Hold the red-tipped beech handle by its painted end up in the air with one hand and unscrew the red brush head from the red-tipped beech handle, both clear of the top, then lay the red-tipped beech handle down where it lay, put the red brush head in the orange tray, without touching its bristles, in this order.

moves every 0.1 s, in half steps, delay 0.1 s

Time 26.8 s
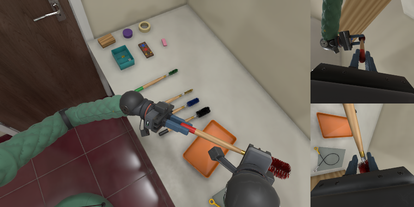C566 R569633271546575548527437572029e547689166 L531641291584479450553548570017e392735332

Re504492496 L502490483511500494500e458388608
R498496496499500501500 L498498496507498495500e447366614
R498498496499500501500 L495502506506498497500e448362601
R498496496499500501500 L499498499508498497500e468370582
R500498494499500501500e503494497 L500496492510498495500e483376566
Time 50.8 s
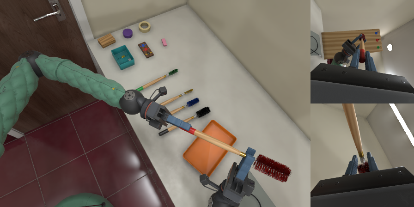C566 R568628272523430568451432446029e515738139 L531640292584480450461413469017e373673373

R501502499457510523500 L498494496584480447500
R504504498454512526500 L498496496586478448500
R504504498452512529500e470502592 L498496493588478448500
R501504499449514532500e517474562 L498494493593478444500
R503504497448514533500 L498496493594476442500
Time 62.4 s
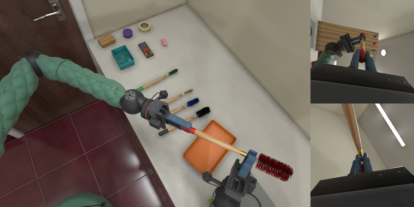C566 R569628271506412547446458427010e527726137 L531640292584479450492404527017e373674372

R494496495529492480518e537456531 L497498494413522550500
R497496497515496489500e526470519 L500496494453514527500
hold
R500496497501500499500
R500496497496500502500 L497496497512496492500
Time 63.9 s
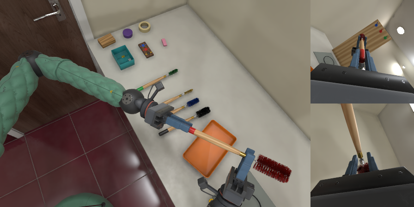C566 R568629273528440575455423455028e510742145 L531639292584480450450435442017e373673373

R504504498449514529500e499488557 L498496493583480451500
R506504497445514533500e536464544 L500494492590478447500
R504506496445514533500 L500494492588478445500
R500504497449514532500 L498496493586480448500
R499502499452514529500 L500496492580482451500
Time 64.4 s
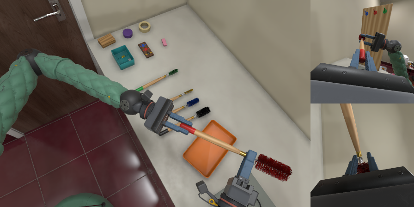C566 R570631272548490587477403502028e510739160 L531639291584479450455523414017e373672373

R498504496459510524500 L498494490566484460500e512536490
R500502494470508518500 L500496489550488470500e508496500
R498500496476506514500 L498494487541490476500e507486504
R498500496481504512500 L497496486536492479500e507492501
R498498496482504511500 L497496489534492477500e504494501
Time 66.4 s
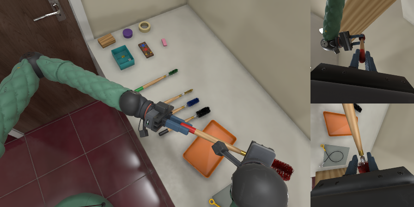C566 R570633270543581540532445577028e553677161 L531640291584479450552555565017e373675372

L500498497
R498496496501500499500
R500496497511498494500e503506476 L498496496471506517500
R500494500524494486500 L498496496429516541500
R501492499535492480500 L498494496406522555500
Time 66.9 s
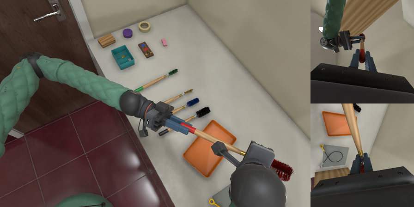C566 R570633271545577544529440575010e554679156 L531641291584479450549569553017e373675372

R500494500539490479500 L497494497400522558500
R500494500540490477500 L499494499402522559500
R500492500543490474500e468580452 L499496499403522558500
R499492499541490476500e464580459 L498494496416520550500
R499492499534492477500e466568466 L500496494434514540500e511520494
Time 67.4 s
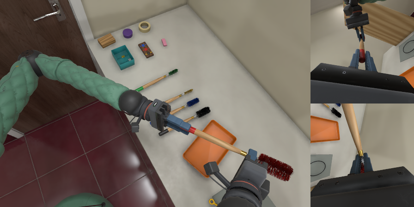C566 R570632272553545572508413549011e547697142 L530640291584479449501593464017e373672373

R499492499532492480500e466562472 L501496496441512535500e511538488
R499492499535492480500e461566475 L501496496439514536500
R499492499544490476500e444586473 L501496499425518546500e508500500
R499490499555486469500e427602476 L500496500410522556500
R497488497559484465500e412610492 L501498499403522558500
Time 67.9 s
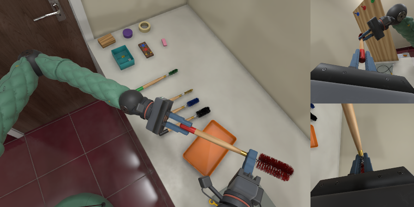C566 R571631272553511584488403520011e538712136 L531639291584480450466553422017e373673373

R496490496561484464500e395618526 L500496497403522558500
R497490494561484464500e397604544 L500494497402522556500
R497492494561486466500e426568533 L500494497400522555500
R497492492557488468500 L503494497402522554500
R498494490553488470500e519482485 L503496497402522554500
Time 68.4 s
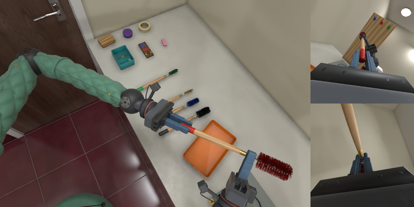C566 R569628272530444577456420459011e515738139 L531640292584481450449440438017e373672373

R498496490550488472500e549458480 L503498497402522556500
R497494492547490473500e566438482 L501498496400524558500
R498494493541492476500e561438499 L500498497400524558500
R497494494537492477500 L498498496403524558500
R494494495534492477500e542452531 L497498494403524558500
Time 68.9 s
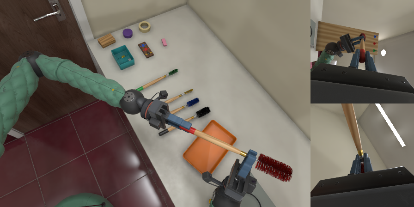C566 R569628271506412547446458427011e527726137 L532640292584480450492404527017e373673373

R496496496529492480518e537456531 L497498494414522549500
R498496496515496489500 L500496494452514526500
L498494496486506506500
hold
R499496499497500503500 L497496497512498492500
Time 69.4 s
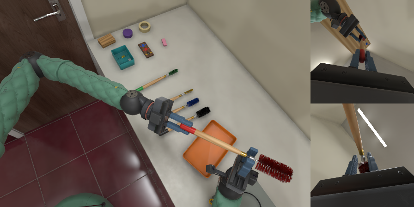C566 R569628270495405531446476419029e531721140 L532641292584479450523431568017e373675372

R499498501485504511500 L499496499550488470500
R497500503471508517500 L499494499584480450500
R499500501464510521500 L500494497600476442500
R500498500463510523500 L500494497598474441500
R500500503460510523500 L498494496595476441500
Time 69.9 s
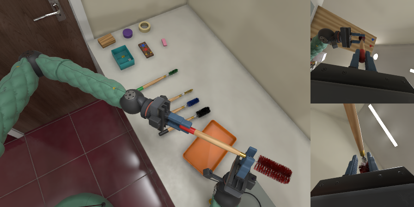C566 R569628271509414551447453430029e526727133 L531640292584480450484402513017e373674373

R500502503459510524500 L497494497593478444500
R499502501459510524500 L499494499587478447500
R499500501460508523500 L498494496577480454500
R499502501459508524500e417552608 L497496494575482454500
R501504499453512527500e450522595 L497496494579482453500
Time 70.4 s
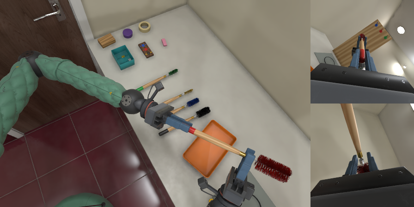C566 R569629273531444577456420459029e505744151 L531639292584479450448443436017e373673373

R506504497450514530500e492492574 L500496494584480450500
R506504497448514533500e529466554 L500492492588478448500
R503504497445514533500 L500494489588478445500
R501504496450514530500 L500494489577482452500
R500504497460510523500 L498496490562484462500e512534490
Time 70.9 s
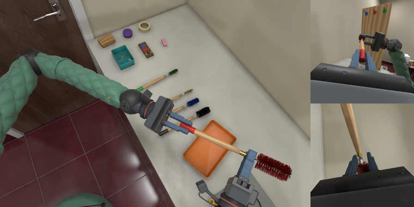C566 R570630272550496587480402507029e512736165 L531640291584479450458533416017e373675372

R500502497464508521500e551446530 L498494490559484465500e511530491
R498502496470508518500 L498494487553486470500e511526491
R498500496475506515500 L499498486543490474500e509480505
R498498496478504512500 L498496487539492476500e506450514
R498500496479504511500e541456500 L497496489537492477500e505470510
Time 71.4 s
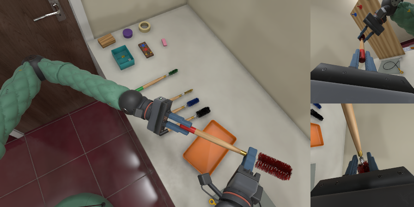C566 R570632272554529579498406535029e522724171 L531640291584479450484578440017e373675372

R498498496481506512500e552448485 L497496489537490477500e506488503
R500500494475506515500e564430478 L498496493550488470500e504488501
R500500494465508520500e578404474 L500496494570482456500
R500500492459510524500e585382475 L498500496588478445500
R500498492460510526500e575380477 L499500499597476442500
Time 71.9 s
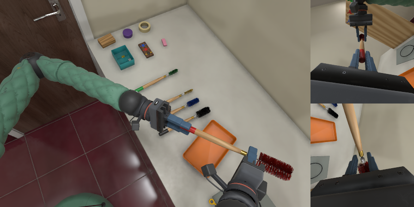C566 R570633272553551568511417554029e536709166 L531640291584479450512597479017e373676372

R500498492464508524500e561388481 L499500499597476442500
R498498490464506521500e553390484 L500498497598474441500
R498498490471506517500e538414489 L500498497580480451500
Re515458498 L500498497541490476500
hold
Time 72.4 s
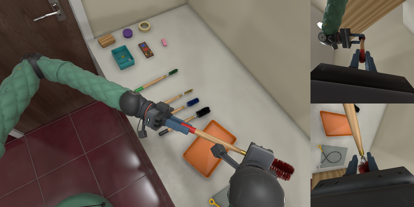C566 R570633270545580541531443576029e553679161 L531641291584479450552559562017e373676372

L498496496
hold
R499496499500500500472
hold
hold
R498498496
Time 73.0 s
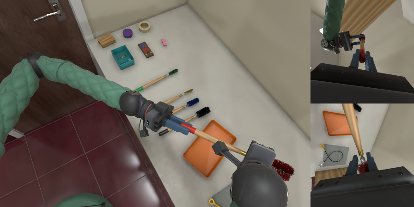C566 R570633271544581540532445577011e553677161 L531641291584479450552555565017e373675372

hold
hold
R500496497507498495500e501504487 L497496497482504511500
R501496499521494489500e500518465 L497494497442514534500
R501494499530492482500 L497494494413520550500
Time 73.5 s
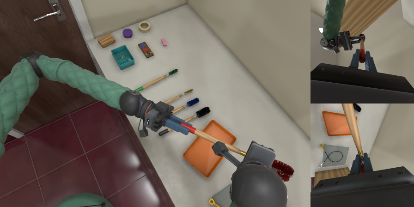C566 R570633271544579542531443576010e553678159 L531641291584480450551560561017e373674372

R501492499536492479500 L498494496400522558500
R501492499540490477500 L499494499399522559500
R500494500543490474500 L500494500400522558500
R499492499547490473500e461590451 L499496499403522558500
R499490499547488473500e454592458 L499496499410520553500
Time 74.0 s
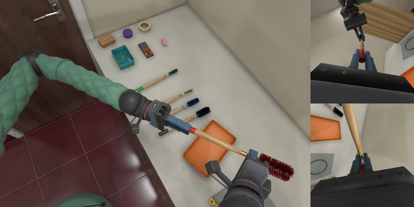C566 R571632272553547571509414551010e547697143 L530640291584479449503595468017e373672373

R500490497544490473500e450588462 L498496496420518549500
R500492497540490474500e452580469 L500496494429516541500
R500492497536492479500e455568478 L500496494441512535500e512526492
R500492497533492482500e455562483 L500496494446512532500e514550485
R499490499537490477500 L500494494441514535500
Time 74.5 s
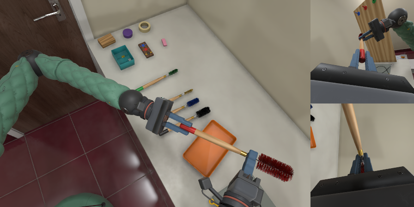C566 R571631272552509585487403519010e538713136 L531639291584480450466551421017e373674372

R497490497548488471500e422592505 L498496496423518546500
R497490494558486466500e399610532 L498494496410522553500
R497492494561484466500e403596541 L498494496403524558500
R498492493559486465500e439556525 L500494497402522556500
R498490490557488468500e490508496 L501494496403522555500
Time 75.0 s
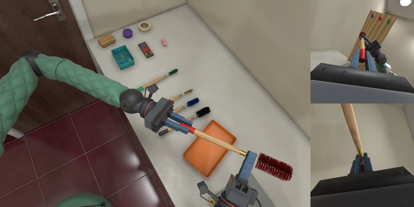C566 R570629272537458583462412472011e517736139 L531640292584481450446466423017e373672373

R500492489554488471500e533472476 L501496496402522554500
R501494490550490472500e558446475 L501496496400522555500
R498494493546490474500e567434483 L500498497402522556500
R498494490541490476500 L498498496403524558500
R498494490537490477500 L498498496403524558500
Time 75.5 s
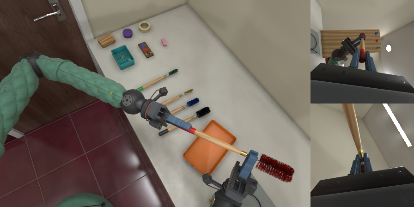C566 R570628271510415551447452430010e527727135 L531640292584479450482402510017e373675372

R497494492534490477500e537458534 L498498496403524558500
R497494494526492483500e536456525 L498498496423520546500
R500494494515496492500 L498496496460510523500
L498496496
L498496496500500500500
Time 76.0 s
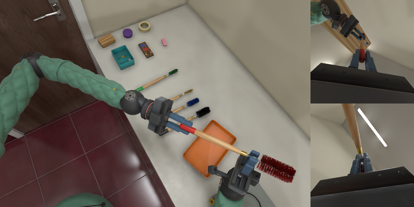C566 R570627269494405531447477419010e532720140 L531640292584479450522429567017e373675372

R498496496
hold
hold
hold
hold
R509494490 L487498502
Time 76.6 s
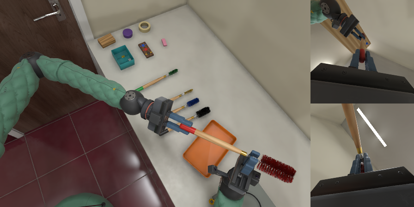C566 R570627269495405531447477419010e532720140 L531640292584479450522429567017e373675372

R519492485 L479502508504498498500
R515494489494502503500 L479508516520492494500
R510500498488504508500 L484514523535484491500
R510504504478506512500 L482522535544476494500
R512508505472506515500 L476530543547472500500
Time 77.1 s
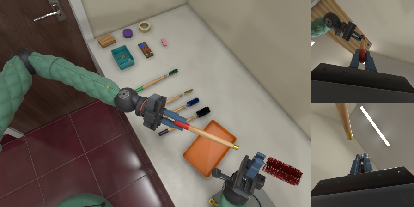C566 R574627268499407537446469422010e533719137 L527644297588484454513417555017e366671373

R512510505471506517500 L472532548545472504500e451410515
R512508505474506517500 L472532548540476507500e458428507
R513508507472508518500 L472534551543476510500e461434504
R513512507470508518500 L471536555549476512500e465446500
R512512505470508518500 L468538555549478515500e467460497
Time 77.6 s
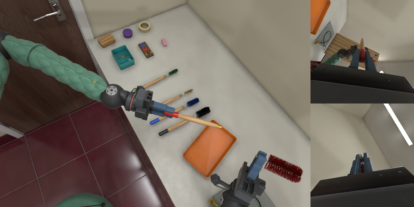C566 R578631271518424562449439439010e529725129 L519654313597506477510401514017e350646376

R510514507470508518500 L467538554550480516500e470464497
R509514508468508520500 L467540557553482519500
R507514507468508520500 L465538555550486522500
R506518505468508517500 L465538555549488523500
R503518506468508517500 L465536555549490526500
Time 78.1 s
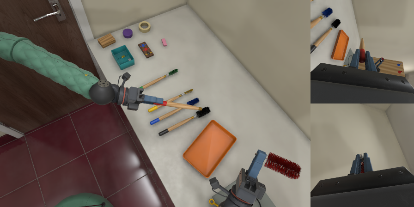C566 R580635274532447578457418462010e516736138 L510665327596527498526407475017e342639374

R504520504468508520500 L465536555549492529500
R503520503468510520500 L463536555548494531500
R502522504468508520500 L463538555545496534500
R499524507467504518500 L463536555545498536500
R495532512467498516500 L463538552544500538500
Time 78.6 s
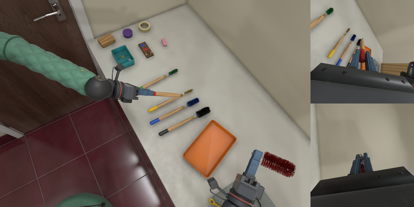C566 R581643276545482587473404495010e505743158 L500677345582552523554442438017e336636373

R491542513467492513500 L465540550540502539500
R488546516466488510500 L466550545538508535500
R485548516465486511500e546468480 L471566541538516532500
R482546516467486513500e542470487 L478574526536524525500
R481546515465486511500e542466490 L489574509535528521500
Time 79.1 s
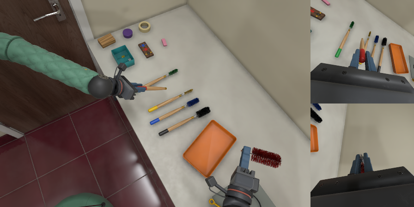C566 R578656281536516592483404523010e515736153 L492694357568564536556487418017e335638373

R482546513466486510500e539466496 L493562496525522515500
R481546512466486510500e538464500 L490548491e511504502
R481546512467486513500e536464506 L484540488503502500500
R481544512467486513500e533462511 L477538487
R481544512465486511500e532462516 L477544487
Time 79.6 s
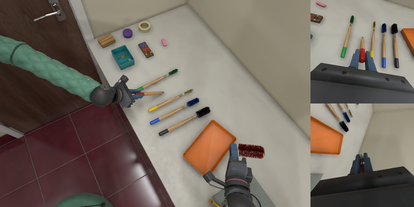C566 R573669285521547586487414550010e525727152 L488708355568563537548500412017e335639373

R482546511465488511500e531464520 L478544488
R482546511465488511500e528464523 L481546488
R481544509466486510500e525466526 L483546489
R481542509466486510500e522464529 L485544489497500503500
R481542509465488511500e520466535 L487548491
